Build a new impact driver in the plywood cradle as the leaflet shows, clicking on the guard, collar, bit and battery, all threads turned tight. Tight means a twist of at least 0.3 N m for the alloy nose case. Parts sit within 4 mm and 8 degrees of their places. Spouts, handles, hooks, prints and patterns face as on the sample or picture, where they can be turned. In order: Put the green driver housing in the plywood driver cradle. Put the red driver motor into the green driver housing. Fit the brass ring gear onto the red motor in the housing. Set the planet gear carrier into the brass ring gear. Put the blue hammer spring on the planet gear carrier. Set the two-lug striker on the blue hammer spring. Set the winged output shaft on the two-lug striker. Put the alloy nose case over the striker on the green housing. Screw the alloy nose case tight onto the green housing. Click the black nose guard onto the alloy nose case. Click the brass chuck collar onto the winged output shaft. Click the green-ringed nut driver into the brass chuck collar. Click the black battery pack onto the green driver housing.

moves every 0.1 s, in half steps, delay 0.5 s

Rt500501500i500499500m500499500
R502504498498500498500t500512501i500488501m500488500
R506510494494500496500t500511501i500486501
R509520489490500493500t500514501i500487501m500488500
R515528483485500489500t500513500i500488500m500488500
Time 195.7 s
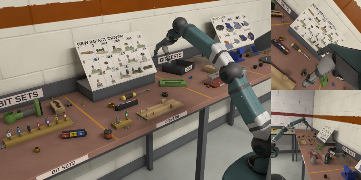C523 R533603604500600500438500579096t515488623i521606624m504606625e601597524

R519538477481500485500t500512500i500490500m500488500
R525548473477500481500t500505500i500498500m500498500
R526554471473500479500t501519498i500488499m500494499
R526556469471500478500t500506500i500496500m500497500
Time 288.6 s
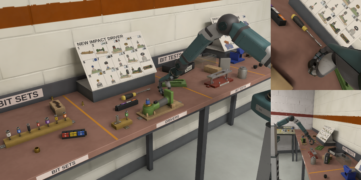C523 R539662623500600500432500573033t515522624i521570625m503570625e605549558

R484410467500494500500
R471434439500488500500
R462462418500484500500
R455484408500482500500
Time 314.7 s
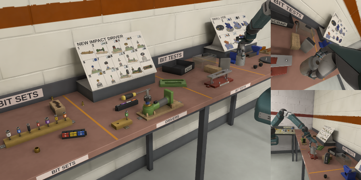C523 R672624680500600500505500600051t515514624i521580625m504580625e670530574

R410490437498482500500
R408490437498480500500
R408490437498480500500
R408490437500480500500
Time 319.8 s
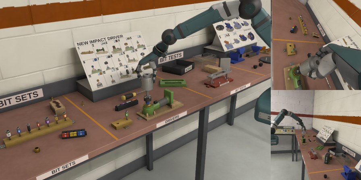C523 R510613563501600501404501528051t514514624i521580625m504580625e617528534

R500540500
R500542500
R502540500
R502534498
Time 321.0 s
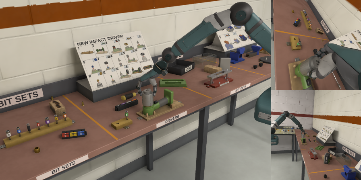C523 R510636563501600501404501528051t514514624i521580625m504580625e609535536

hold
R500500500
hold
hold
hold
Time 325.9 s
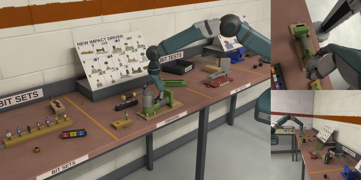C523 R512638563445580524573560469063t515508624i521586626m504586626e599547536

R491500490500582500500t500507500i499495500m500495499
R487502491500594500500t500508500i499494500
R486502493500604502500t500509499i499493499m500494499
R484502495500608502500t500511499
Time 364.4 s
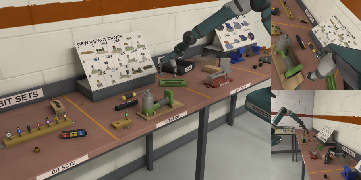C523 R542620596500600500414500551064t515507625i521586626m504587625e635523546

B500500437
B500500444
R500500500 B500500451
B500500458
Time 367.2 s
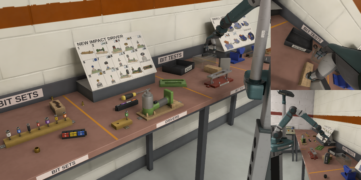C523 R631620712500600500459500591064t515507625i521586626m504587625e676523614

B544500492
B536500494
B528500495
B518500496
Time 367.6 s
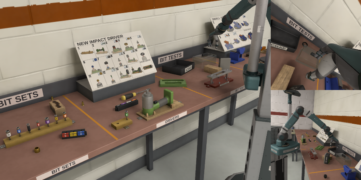C523 R643620741500600500462500592064t515507625i521586626m504587625e686523642

B509500498
hold
hold
hold
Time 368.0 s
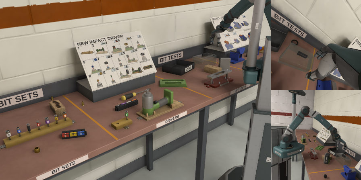C523 R651620758500600500464500593064t515507625i521586626m504587625e693523661

hold
hold
hold
R486504505500498500500
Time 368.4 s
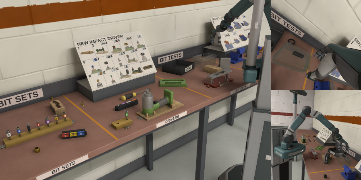C523 R654620763500600500464500593064t515507625i521586626m504587625e695523666

R472508509500496500500
R457514516500494500500
R441516521502492500500
R423522526502490500500
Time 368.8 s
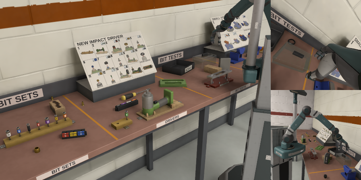C523 R654620763500600500464500593064t515507625i521586626m504587625e695523666

R411526529502488500500
R406528531502488500500
R404526531502488502500
R404526531502490502500
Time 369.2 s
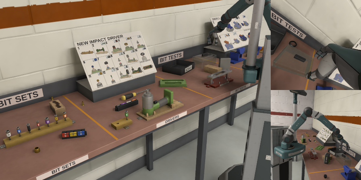C523 R647622766500600500461500592064t515507625i521586626m504586625e693525669

R406528533502490502500
R410536531502490500500
R415548527502492502500
R437564519502494502500
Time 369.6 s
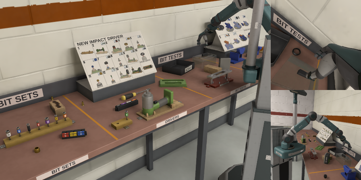C523 R628628772500600501452499588064t515507625i521586626m504586625e684535677

R461574512
R482570507
R494556502
R500538500
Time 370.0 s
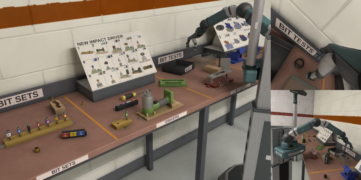C523 R607635779500600501446499584064t515507625i521586626m504586625e673550686

R502526498500500500500
R500512500
R500504500
hold
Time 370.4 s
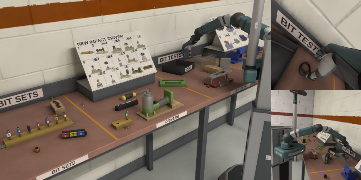C523 R600650782499600501444498583064t515507625i521586626m504586625e666566691

hold
R502506500
R502516500
R502526500
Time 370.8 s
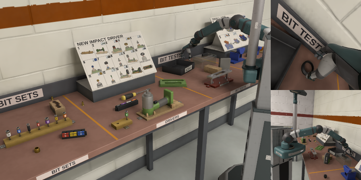C523 R600655782499600501444498583064t515507625i521586626m504586625e666569692

R502528500
R502528500
R502524500t500504500i500496500m500495500
R500514500
R500508500m500495500
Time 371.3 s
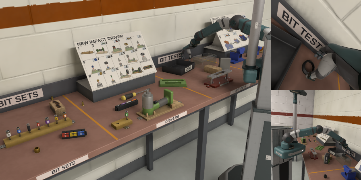C523 R600657782499600501444498583064t515507625i521586626m504586625e666570692

R500504500t500504500i500496500m500495500
Rt500504500i500496500m500495500
Ri500496500m500495500
Rt500499500i500495500m500498500
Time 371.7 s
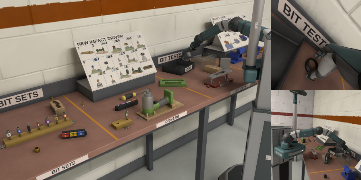C523 R600663782499600501444498583063t515508625i521586626m504585625e665574693

Ri500495500m500500499
Rt500501500i500499500m500499500
Rt500506500i500498500m500498500
Rm500498500
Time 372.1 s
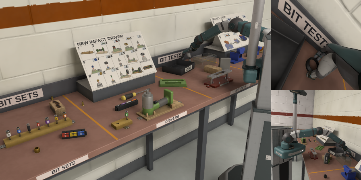C523 R600664782499600501444498583053t515511625i521580626m504579626e665574693

Ri500498499
Ri500497499m500498499
hold
Ri500498500m500498500
hold
R500500500
R500496500
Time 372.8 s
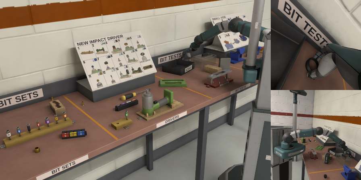C523 R600664782499600501444498583051t515511625i521577626m504577625e665574693

R500488500
R500480500
R500468500
R500454500
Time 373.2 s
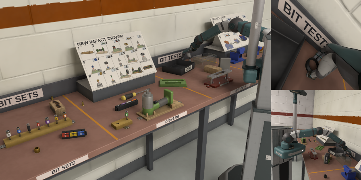C523 R600664782499600501444499583051t515511625i521577625m504577625e665574693

R502436500
R502426500
R500428500
R500438500
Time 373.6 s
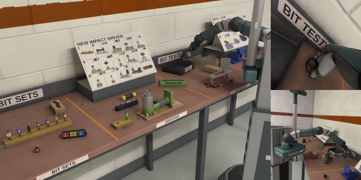C523 R600662782499600501444498583051t515511625i521577626m504577626e665573692

R500452500
R500466500
R500482500
R500494500
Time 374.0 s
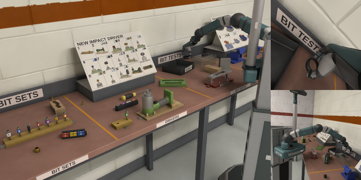C523 R600648782499600502444498583051t515511625i521577626m504577626e667566691

hold
hold
B499500499
B495500498
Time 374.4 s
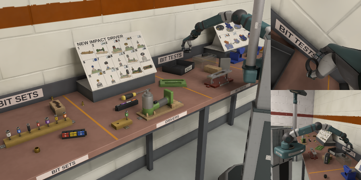C523 R600638782499600501444498583051t515511625i521577626m504577626e668561689

B490500497
B484500495
B478500493
B473500491
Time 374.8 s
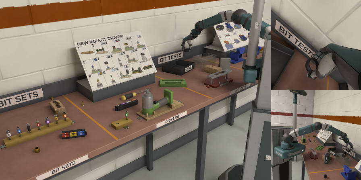C523 R600637782499600501444498583051t515511625i521577626m504577626e668560689

B468500490
B463500488
B459501487
B455501485
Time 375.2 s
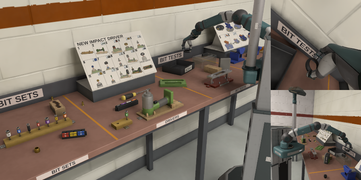C523 R600637778499600501445498583051t515511625i521577626m504577626e667560685

B450501485
B446501484
B443501483
B439501482
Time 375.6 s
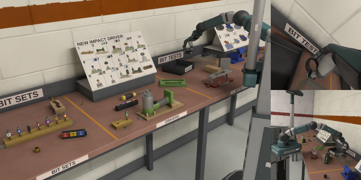C523 R601637767499600501448498585051t515511625i521577626m504577626e665561673

B436501480
R502498498 B434501479
B432501479
B430502478
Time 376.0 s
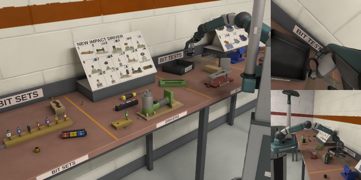C523 R601637751499600501452498588051t515511625i521577626m504577626e660560655

B428502477
Rt501505499 B427502478
B427501479
B427502478
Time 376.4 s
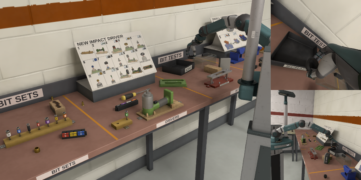C523 R600637731499600501458498591051t515511625i521577626m504577626e653560632

B427502477
B427502478
B429501479
B431502479
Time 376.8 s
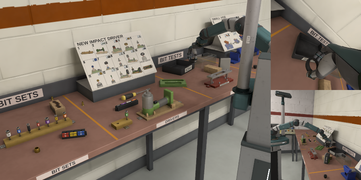C523 R598637708499600502464498593051t515512624i521577626m504577626e644560606

B432502478
B434501480
B437501482
R496500500 B440501481
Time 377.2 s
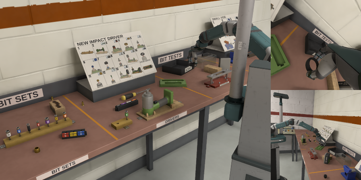C523 R593637685499600502471498596051t516512624i521577626m504577626e632560580

B443501482
B447501484
B451501485
B455501486
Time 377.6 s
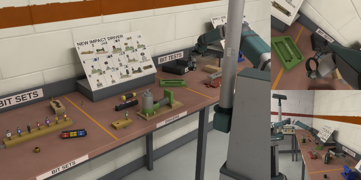C523 R587637665500600502477498597051t516512624i521577626m504577626e619560557

B459501488
R502500500 B464501490
B469501491
B475500493
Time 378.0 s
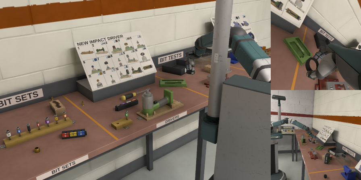C523 R582637648500600502482498598051t516512624i521577626m504577626e608561538

B480500495
B485500495
Rt499504500m500497499 B490500495
B495500497
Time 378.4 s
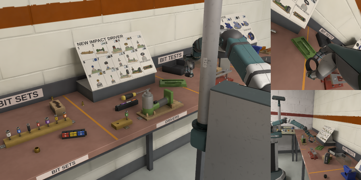C523 R578637637500600502486498599051t516512624i521577626m504577626e599560525

hold
hold
hold
hold
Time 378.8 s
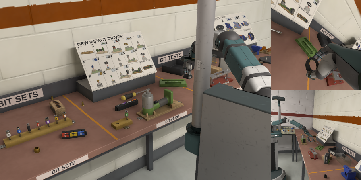C523 R575637631500600502487498599051t516512624i521577626m504577626e593560518

hold
hold
R489496489500498500500
R479492477500496500500
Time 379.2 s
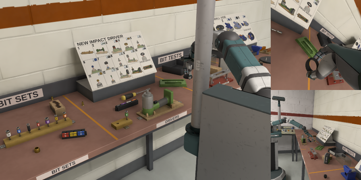C523 R575637631500600502488498599051t515511624i521577626m504576625e593560517

R466486464500494500500
R455484454500492498500
R443480443498488498500
R434478431498486498500
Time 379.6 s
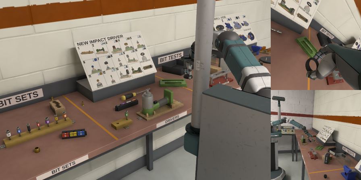C523 R575637631500600502488498599051t515511624i521577626m504576625e593560517

R428476426500486498500
R426474426500484498500
R426474426498484498500
R426476426498484498500
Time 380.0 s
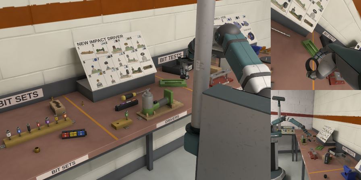C523 R567634622500600502482498598051t515511624i521577626m504576625e591552513

R426476426498484498500
R426476426498482498500
R426476424500482498500
R426474424500482500500
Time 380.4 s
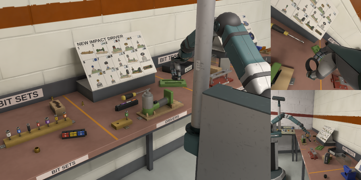C523 R552629606501600502470499596051t515511624i521577626m504576625e586540503

R426474426498482500500
R426476426498482498500
R430484430498482498500
R437494437500484498500
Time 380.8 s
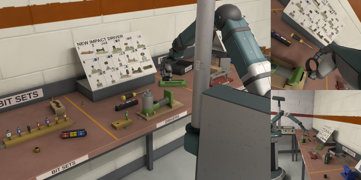C523 R536623590502600502458500591051t515511624i521577626m504576625e581532493

R453512454500488500500
R470526470500492500500
R483528485
R492520494
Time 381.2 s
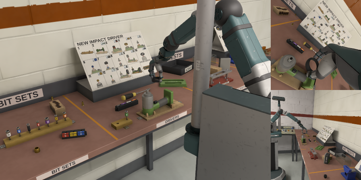C523 R521618574503600502446500584051t515511624i521577626m504576625e578526484

R498510496
hold
hold
hold
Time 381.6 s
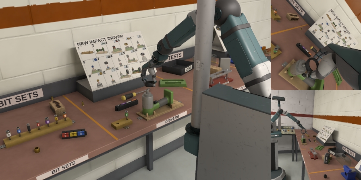C523 R512621565503600502439500579051t515511624i521577626m504576625e575525480

R496502498
R494502496498502502500
R492504492498504504500
R492506492
R494504492500502502500
